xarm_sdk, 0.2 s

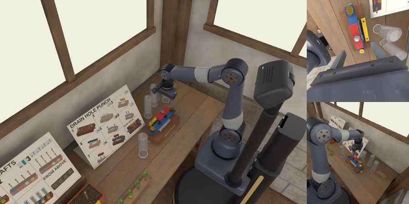R 453 59 232, 1 0 -100, 100 2 1, 79. Base. Camera -73 888 1267, 41 -55 -73, -79 -61 2
arm.set_servo_cartesian([452.9, 59.0, 232.1, 179.6, -0.1, 90.9])
arm.set_gripper_position(614)
base.move(0.0, 0.0, 0.0)

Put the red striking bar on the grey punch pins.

finish()
